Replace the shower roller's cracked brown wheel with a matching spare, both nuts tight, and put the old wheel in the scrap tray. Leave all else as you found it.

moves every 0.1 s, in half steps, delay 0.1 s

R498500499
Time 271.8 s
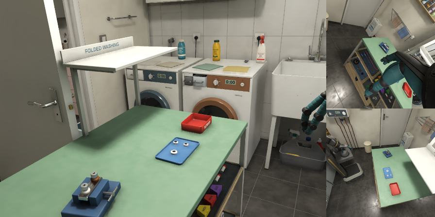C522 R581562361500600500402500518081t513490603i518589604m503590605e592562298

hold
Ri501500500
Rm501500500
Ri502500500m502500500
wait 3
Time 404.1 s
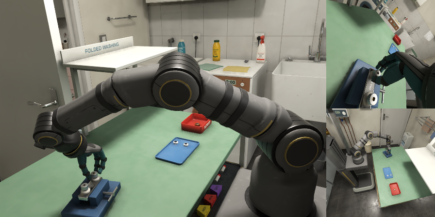C522 R446611406500600500546500589023t512520605i520555605m505556605e507536367

R502498501500364500500i500502501
R503500499500358500500t500501500i500502501
R503500499500356500500i500501500
R503500499498358499500
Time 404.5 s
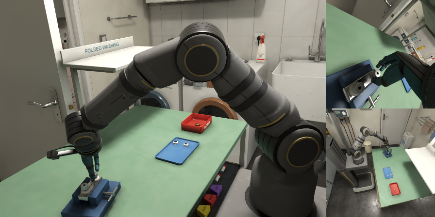C522 R446611406501600500467500594027t512519605i520559606m505559605e520520367

R503500499497368501500
R503500499497380501500
R502500501499390502500
R499498502499398502500
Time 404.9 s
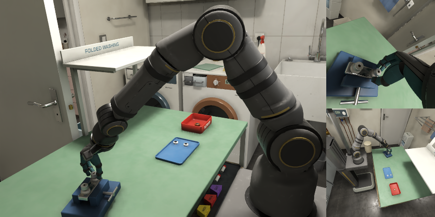C522 R446612405502600500415502552027t512520605i520559605m505559605e528515378

R498496506499406502500e548518641
R496494505497406503500
R497492503497394503500e557574675
R496490505494378504500e556612685
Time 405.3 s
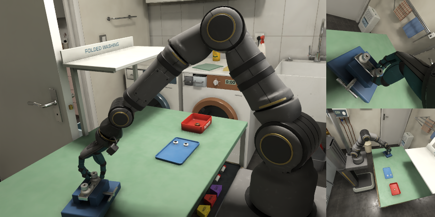C522 R447613405503600501400503509027t512520605i520559605m505559605e533517394

R495484507493366506500
R497484509493360506500
R498486510494358504500
R499494508495358502500
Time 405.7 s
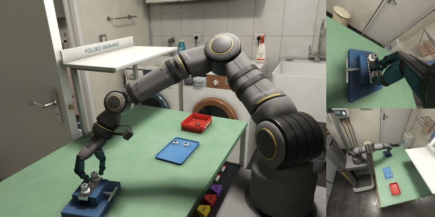C522 R446611405501600502424502435027t512520605i520559605m505559605e538540422

R502498507494358500500
R502500505494366498500t500504500i500496500m500497500
R503502503494390498500t500506500i500495500m500496500
R504502501497422497500i500495500m500496500
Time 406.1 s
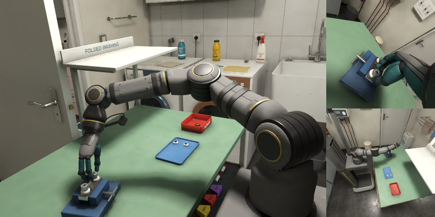C522 R446611406499600501486501401021t512522605i520556605m505557605e524555420

R504500500497454497500t500505500i500495500m500496500
Rt500505500i500495500m500496500
Rt500501500i500494500m500496500
Rt500500499i500499499m500496500
